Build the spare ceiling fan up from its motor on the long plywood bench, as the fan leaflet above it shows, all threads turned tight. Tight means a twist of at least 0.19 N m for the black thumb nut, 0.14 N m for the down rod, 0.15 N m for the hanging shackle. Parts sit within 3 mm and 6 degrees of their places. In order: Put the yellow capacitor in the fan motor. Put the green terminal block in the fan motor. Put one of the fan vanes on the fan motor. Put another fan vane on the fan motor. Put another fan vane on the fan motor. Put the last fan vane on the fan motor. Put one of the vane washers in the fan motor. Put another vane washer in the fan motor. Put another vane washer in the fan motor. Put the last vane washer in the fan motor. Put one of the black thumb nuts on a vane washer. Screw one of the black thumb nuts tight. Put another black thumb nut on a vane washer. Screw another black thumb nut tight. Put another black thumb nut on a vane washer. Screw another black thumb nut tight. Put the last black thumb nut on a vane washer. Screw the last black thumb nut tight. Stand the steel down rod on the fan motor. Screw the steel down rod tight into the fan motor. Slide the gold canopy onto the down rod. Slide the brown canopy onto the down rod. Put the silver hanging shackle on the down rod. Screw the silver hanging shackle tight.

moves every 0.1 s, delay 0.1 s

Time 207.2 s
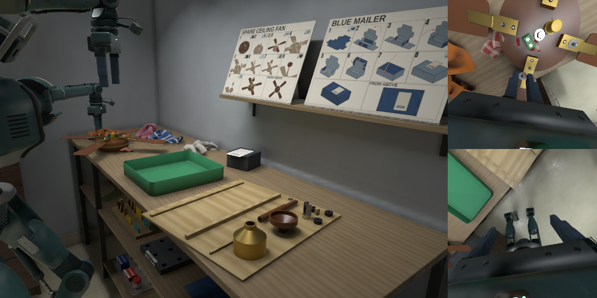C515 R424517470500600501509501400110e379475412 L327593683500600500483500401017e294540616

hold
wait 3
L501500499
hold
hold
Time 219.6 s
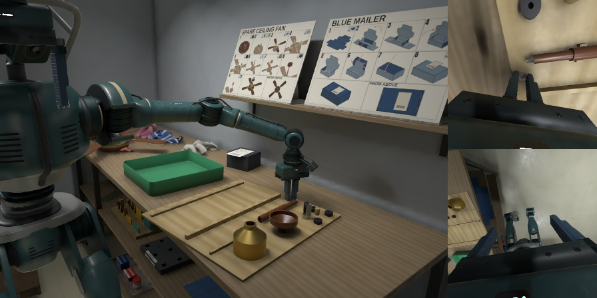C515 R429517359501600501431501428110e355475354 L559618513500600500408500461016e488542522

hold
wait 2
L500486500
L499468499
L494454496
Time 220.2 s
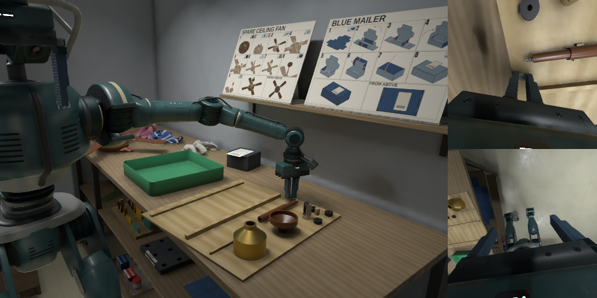C515 R429517359501600500431501428110e355475354 L559612513500600500408500461016e486541524

L487450492
L478454485
L470463478
L468477477
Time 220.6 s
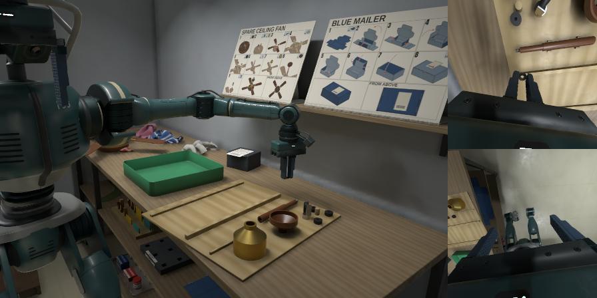C515 R429517359501600500431501428110e356475354 L552595508501600500408500461016e482538531

L473490481
L484498489
hold
L499500499500500500500
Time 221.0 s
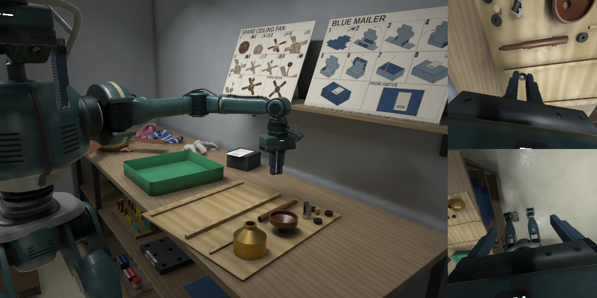C515 R429517359501600500431501428110e356475354 L543591501500600500408500461016e477537536

hold
hold
B499500501
B492500510
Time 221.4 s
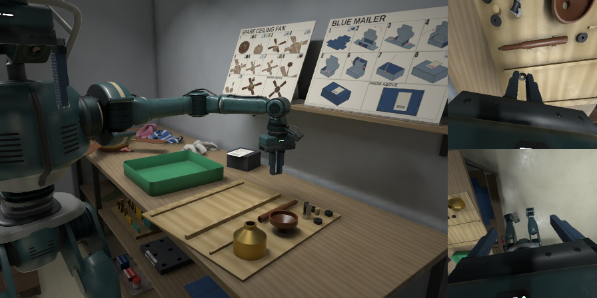C515 R429517359501600501431501428110e355475354 L542591501500600500408500461016e476537536

B479501525
L499500502 B464501542
B452501555
B445501564
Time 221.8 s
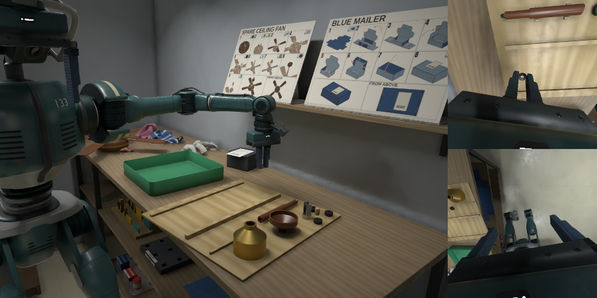C515 R430517371500600501438501422110e356475359 L530591523500600500412500453016e465537548

B443500567
B445500565
B452500556
B464501543
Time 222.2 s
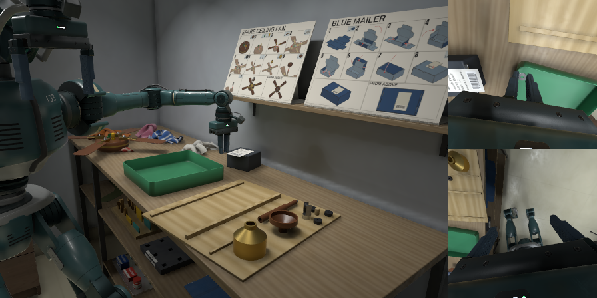C515 R425516400501600500454501411110e356475373 L495591568500600500422500437016e426537580

B478501527
B491501513
B491504513
B480509527
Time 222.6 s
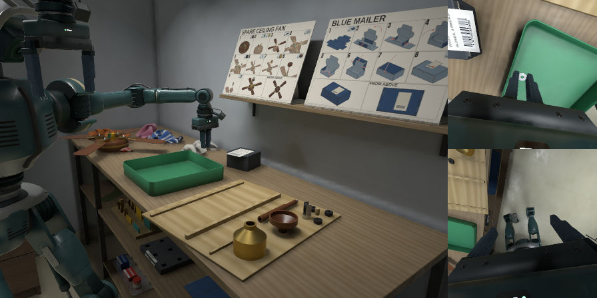C515 R423517410501600501460501408110e355475380 L480591582500600500427500432016e406537592

B464514545
B453518558
B446520566
B446519568
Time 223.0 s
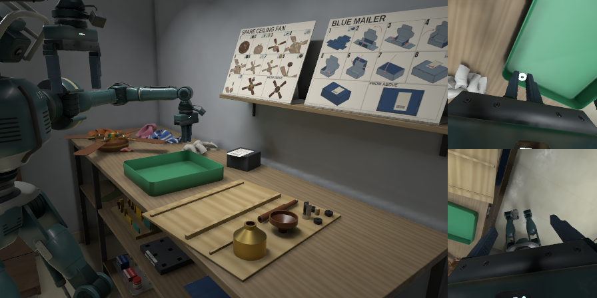C515 R419517434500600501473501404110e356475392 L451591613500600500437500422016e382537609

B449518563
B458516553
B469512539
L502500499 B483506522
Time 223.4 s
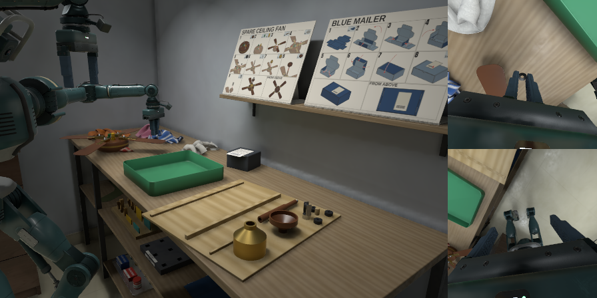C515 R407516465500600500492500400110e353475414 L406591646501600500453500412016e333537632

hold
hold
hold
hold
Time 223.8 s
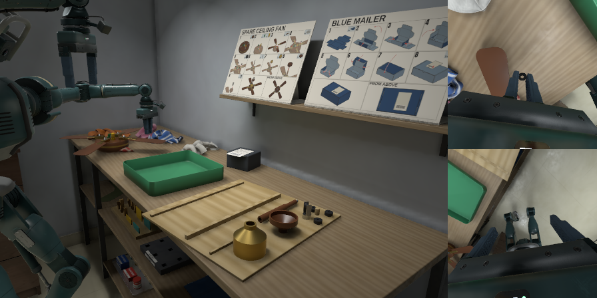C515 R407517465500600501493501400110e353475415 L404591647500600500454500411016e331537632

hold
hold
hold
hold
L487499510500508500500
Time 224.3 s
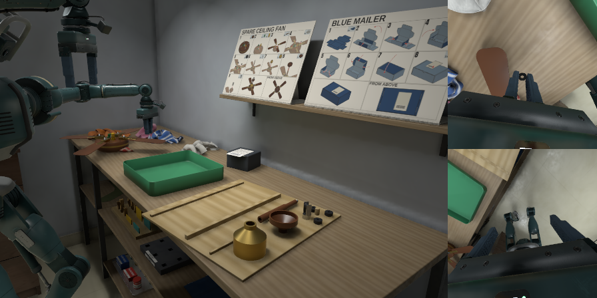C515 R407517466500600501493501400110e353475415 L404591647500600500454500411016e330537632

L473499521500516500500
L461498531500523500500
L455498535500527500500
L451498537500529500500
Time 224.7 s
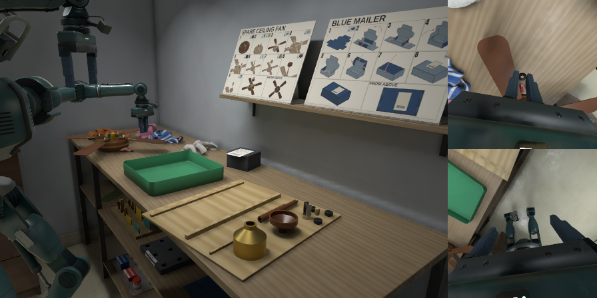C515 R407517466500600501493501400110e353475415 L391590657500600500433500426016e319537633

L451498537500530500500
L452498537500530501500e474502496
L452498538501529501500e479503496
L452499538501529500500
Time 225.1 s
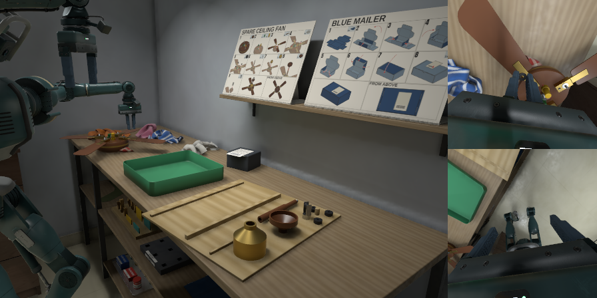C515 R407517466500600501493501400110e353475415 L373589671500600500410500456016e310537631

L452499537500529500500
L457501533500527501500
L464503528501523501500
L473506521501518500500
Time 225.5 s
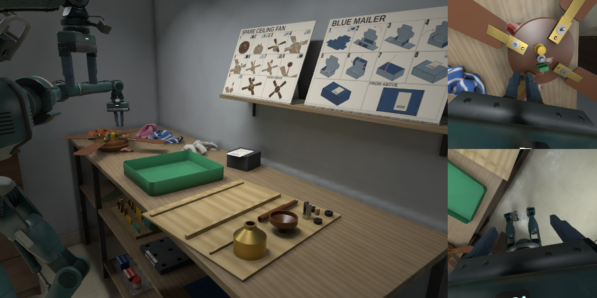C515 R407517466500600501493501400110e353475415 L351589688500600499400500500016e304536630

L480509515500512500500
L490510508500506500500
L497509503
hold
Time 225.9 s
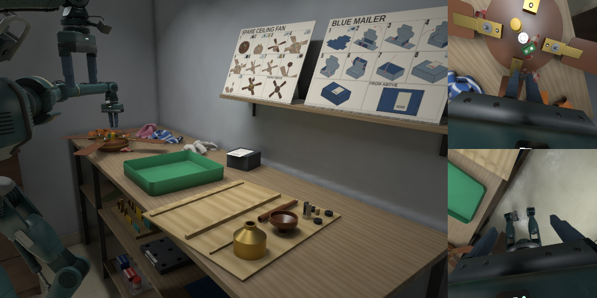C515 R407517466500600501493501400110e353475415 L344592693500600499401500515016e304537630

hold
hold
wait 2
L501501499500501500500
hold
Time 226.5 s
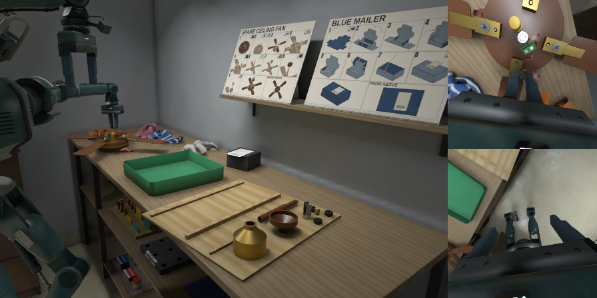C515 R407517466500600501493501400110e353475415 L344593693500600500401500515016e304537630

L501500500
hold
hold
L507496500
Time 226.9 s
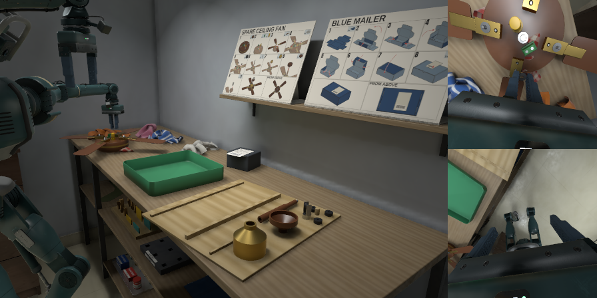C515 R407517466500600501493501400110e353475415 L345594693500600500401500516016e304537630

L514494501
L512498501
L505504500
hold
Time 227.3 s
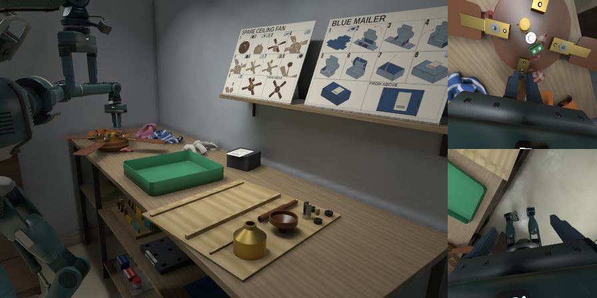C515 R407517466500600501493501400110e353475415 L349593693500600500401500515016e307537631

L500501500
hold
hold
L500507500
L500514501
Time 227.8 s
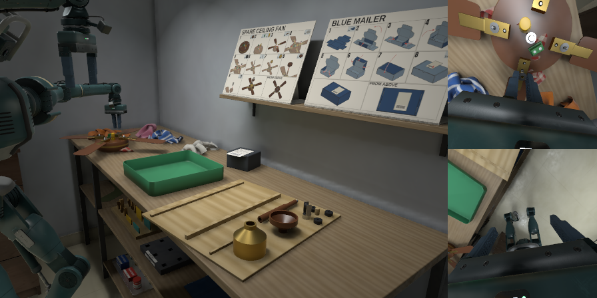C515 R407517466500600501493501400110e353475415 L349594693500600500401500516016e307537631

L501514501
L501511500
L500510500
L500510500
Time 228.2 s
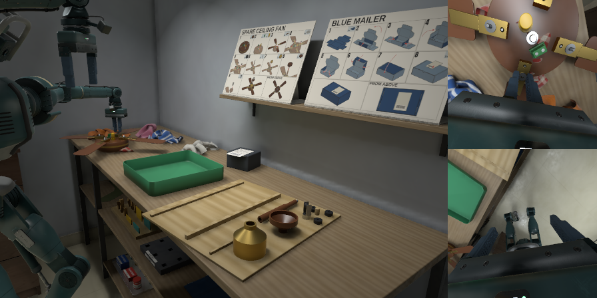C515 R407517466500600501493501400110e353475415 L349599693500600500401500516016e308538631

L500506500
hold
hold
L500500500500500500510
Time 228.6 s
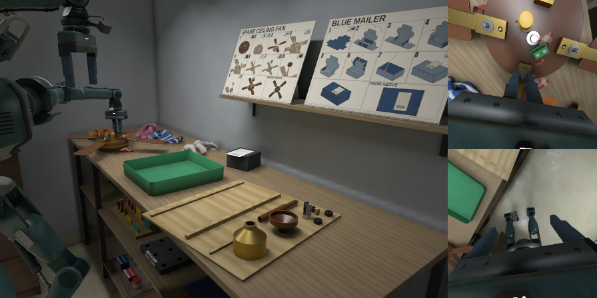C515 R407517466500600501493501400110e353475415 L349601693500600500401500516016e308538631

hold
hold
hold
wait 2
L500486500
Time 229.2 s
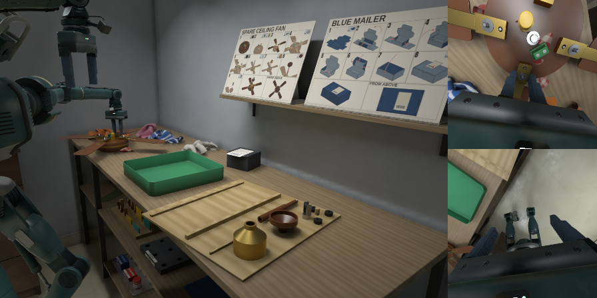C515 R407517466500600501493501400110e353475415 L349601693500600500401500516026e308538631

L501473499
L506474493
L514484484
L526493472500501501500e493502499
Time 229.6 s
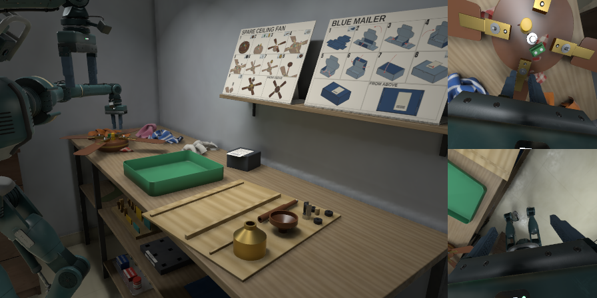C515 R407517466500600501493501400110e353475415 L351592691501600500401501516026e306536631

L535497462
L541499456500501500500
L542500454500501500500
L542500453500502500500
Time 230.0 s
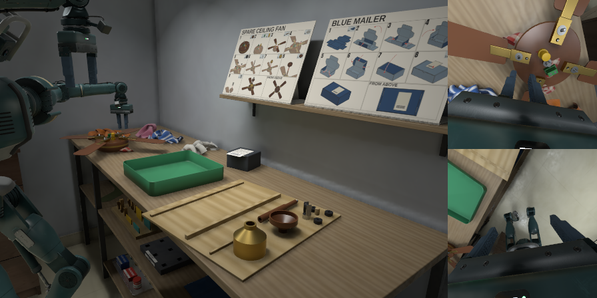C515 R407517466500600501493501400110e353475415 L366591675500600500401500517026e306537631

L542500453
L542500453499502499500
L543500454
L543500454499501500500
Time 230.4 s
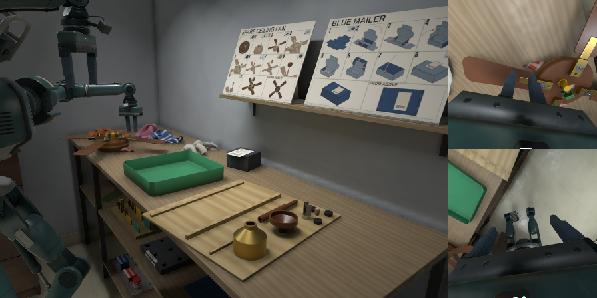C515 R407517466500600501493501400110e353475415 L383591655500600500402500520026e314537632

L542500453500502500500
L542500453
L542500454
L542500454499502500500
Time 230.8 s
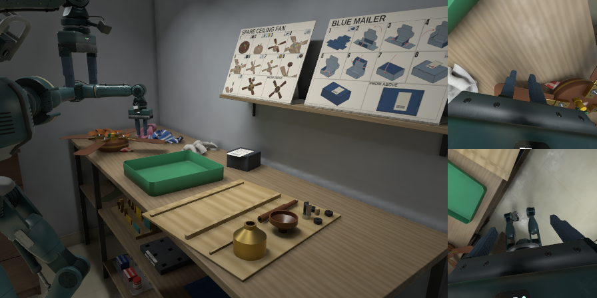C515 R407517466500600501493501400110e353475415 L402591635500600501402500521026e329537633

L542500454
L542499454
Re500500500 L542499454500501499500e546499487
L542500454500502499500e547497483
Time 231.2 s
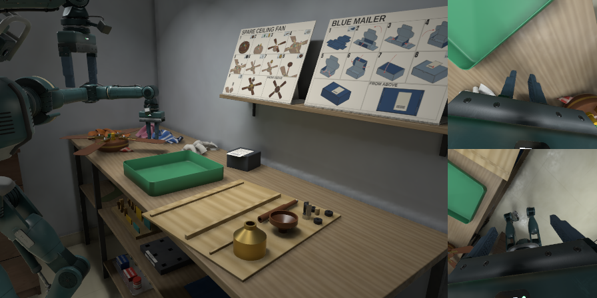C515 R407517466500600501493501400110e353475415 L420591616500600500403500523026e349538629

L542499454500502499500
L542500453500502500500
L542500453
L542500453499502500500
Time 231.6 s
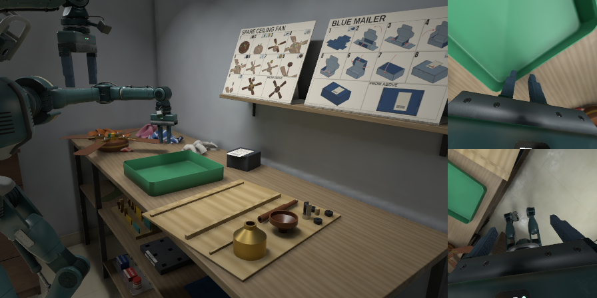C515 R407517466500600501493501400110e353474415 L438591596499600500403499526026e370537618

L541500454
L541500454500501499500e541498458
L539501456500501499500e538497455
L533500463500502499500
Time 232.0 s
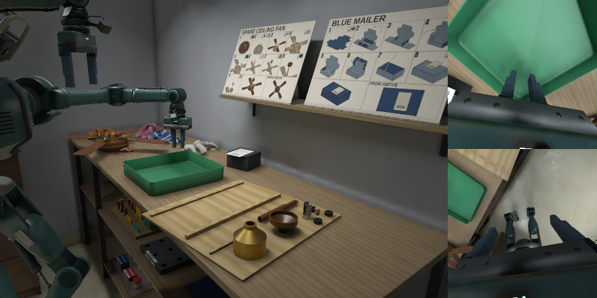C515 R407516466500600501493501400110e353474415 L455591577500600500404500527026e387537600

L524500473
L513499487
L505500496
hold
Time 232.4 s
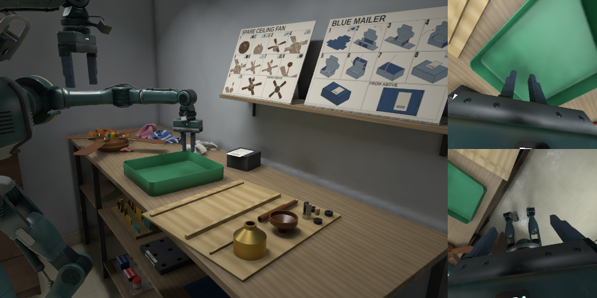C515 R407517466500600501493501400110e353474415 L464591567500600500404500529026e393537591

L500500501500500500500
hold
B501500499
L500500500 B507498490
B517496473
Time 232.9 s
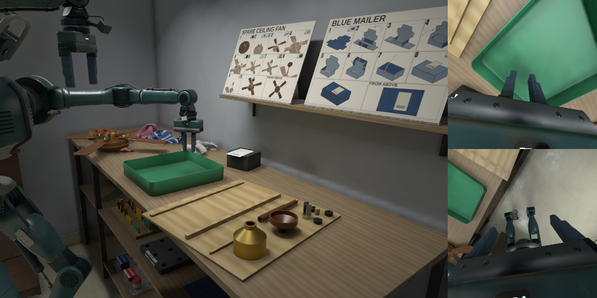C515 R407517465500600501493501400110e353474415 L464591567500600500404500529026e393537591

B527493455
B535491443
B538490439
B536491442
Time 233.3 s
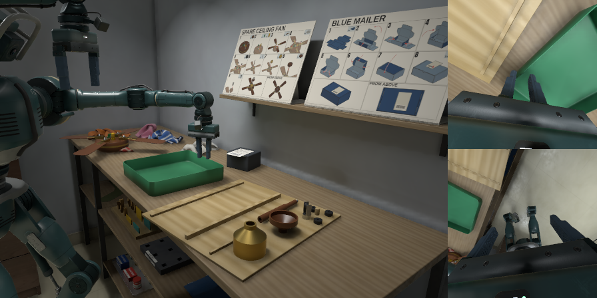C515 R413517448500600501479501402110e353474407 L484591540500600500409500542026e413537577

B529492452
B518495469
B508498486
B508500487
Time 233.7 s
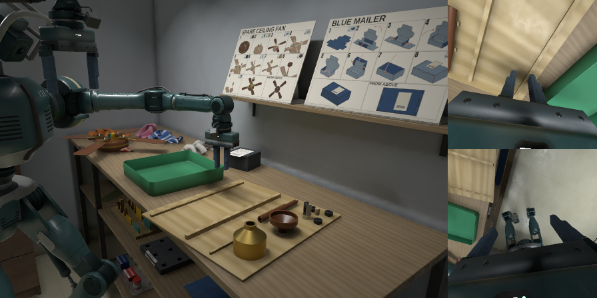C515 R417517431500600501467501406110e352474396 L499591514500600500415500553026e436537555

B517501473
B529501454
B537500442
B539500439
